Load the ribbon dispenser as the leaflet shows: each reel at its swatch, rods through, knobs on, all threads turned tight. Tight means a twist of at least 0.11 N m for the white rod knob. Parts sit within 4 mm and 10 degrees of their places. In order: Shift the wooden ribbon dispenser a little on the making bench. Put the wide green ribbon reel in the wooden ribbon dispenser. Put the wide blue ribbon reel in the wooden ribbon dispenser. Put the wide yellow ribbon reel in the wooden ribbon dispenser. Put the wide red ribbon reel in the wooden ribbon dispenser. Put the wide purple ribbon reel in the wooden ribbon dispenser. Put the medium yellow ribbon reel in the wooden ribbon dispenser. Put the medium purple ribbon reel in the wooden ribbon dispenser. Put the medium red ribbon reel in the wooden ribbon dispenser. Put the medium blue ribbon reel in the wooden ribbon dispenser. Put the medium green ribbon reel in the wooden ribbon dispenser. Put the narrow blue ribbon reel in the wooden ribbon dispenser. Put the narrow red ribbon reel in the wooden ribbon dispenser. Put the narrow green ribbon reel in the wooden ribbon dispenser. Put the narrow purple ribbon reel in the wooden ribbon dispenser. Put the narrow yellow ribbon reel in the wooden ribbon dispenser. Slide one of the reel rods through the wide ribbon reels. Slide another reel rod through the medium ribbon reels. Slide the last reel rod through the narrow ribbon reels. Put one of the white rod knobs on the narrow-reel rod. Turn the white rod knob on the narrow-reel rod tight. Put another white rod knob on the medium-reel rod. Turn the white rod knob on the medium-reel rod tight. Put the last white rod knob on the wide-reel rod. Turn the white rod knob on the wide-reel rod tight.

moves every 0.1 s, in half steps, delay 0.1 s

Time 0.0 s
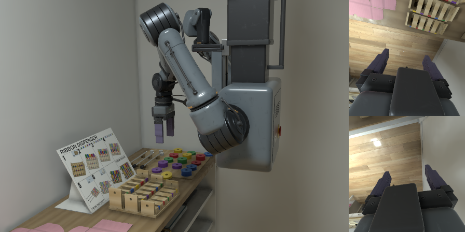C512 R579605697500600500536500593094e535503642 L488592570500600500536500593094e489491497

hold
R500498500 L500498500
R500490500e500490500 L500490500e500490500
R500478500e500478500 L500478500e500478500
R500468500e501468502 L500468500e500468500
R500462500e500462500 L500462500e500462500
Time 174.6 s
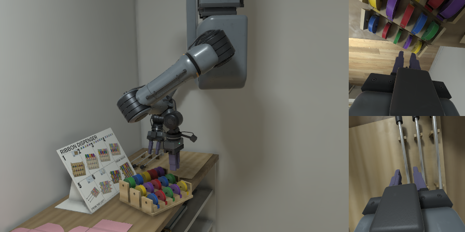C512 R464661737483587454406500534034e515535749 L496637608500600500545500589020e463555545

R501528502
R499528498
R500524500500500500466
R500516500
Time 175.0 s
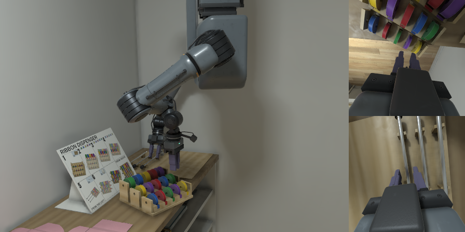C512 R465667737483587454406500534034e513540747 L496637608500600500545500589020e463555545

R500508500
hold
hold
hold
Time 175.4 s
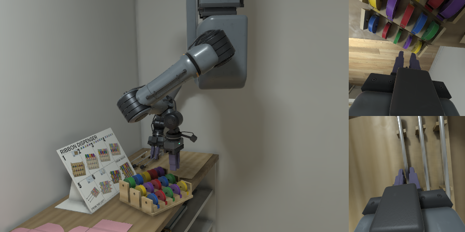C512 R464668737483587454406500535010e513541746 L496637608500600500545500589020e463555545

hold
hold
hold
R500488500 L486500493500508500516e487480494
R500472500500500500500 L469498487500518500500e474458489
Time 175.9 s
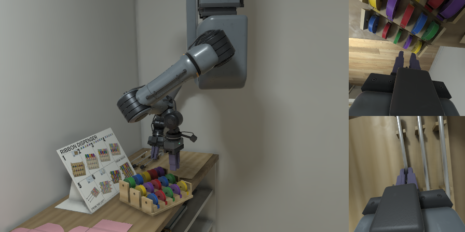C512 R465667737483587454406500535009e513540747 L495637608500600500547500588020e462553545

R496450495 L449496480500526500500e467438481
R493432488500502500500 L438496473500534500500e471438471
R489424468500506500500 L430496470500538500500e481450462
R486430449497508499500 L432496471500538500500
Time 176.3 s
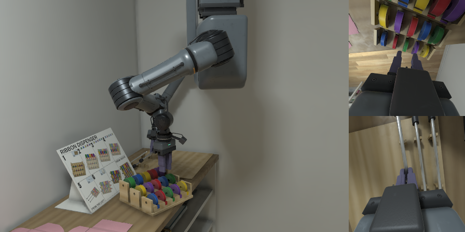C512 R463654734482587455407500537009e518528752 L482636602500600500567500574036e456541539

R484454427497506499500 L434496468500538500500
R481480409498506501500 L432496469500538500500
R478492397498508501500 L431496467500538500500
R480494396500508500500 L432496471500538500500
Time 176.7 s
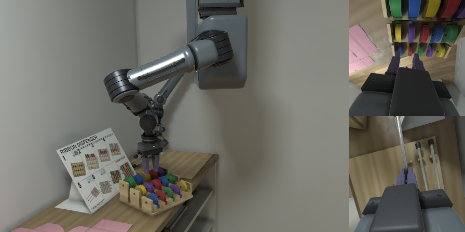C512 R459647715479587455409500542009e519525753 L467635595500600500585500552036e455535530

R480494396500506500500 L431496472500538500500
R480494396498506501500 L432498469500538500500
R478494397498508501500 L432496469500538500500
R480494396500508500500 L432496471500538500500
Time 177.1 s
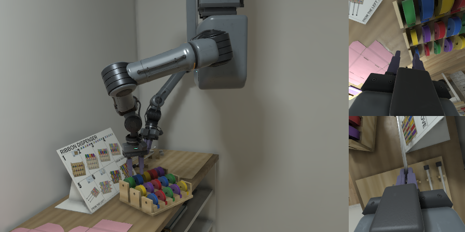C512 R455646692477587456412500547009e516531751 L452634589500600500597500525036e454529525

R478494397500508500500e468538480 L431496472500538500500
R479494399498508501500e465540477 L432496469500538500500
R478494397498506501500 L432496471501538502500
R482496395500506500500 L432496471501538502500
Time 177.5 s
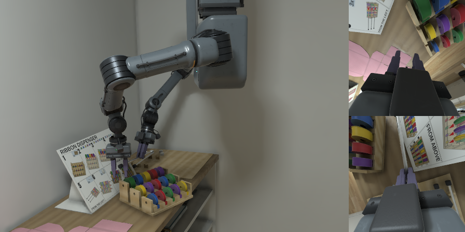C512 R450645669474587457415500552009e509540746 L437633582500600500600500496036e454524523

R478494397500508500500 L432496469500536500500
R476494397500508500500 L432496469500538500500
R473494399500508500500 L431496472500538500500
R469496400500508500500e449548443 L432496471500538500500
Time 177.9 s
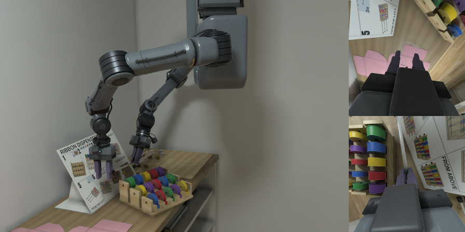C512 R445644647472587459418500557009e500552736 L422633576501600500595499468036e453520524

R468498403500506500500e447544437 L432496471501538502500
R463496403501506502500e450542429 L432496469501538502500
R461496403500508500500e452540424 L432496471500538500500
R458498405498508501500e453536420 L433496473500536500500
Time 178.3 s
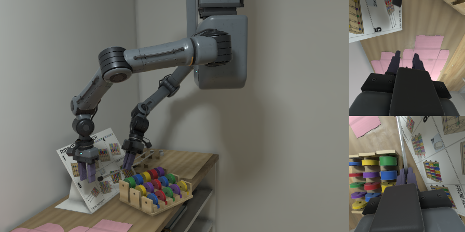C512 R437643625470587461421500562009e488562720 L407632569501600500582500442036e451518529

R457498408498508501500 L445496477500530500500e496510523
R454498406500506500500 L461498483499522503500
R450498406500506500500 L481500490
R450498408501508502500 L495500498500502500500
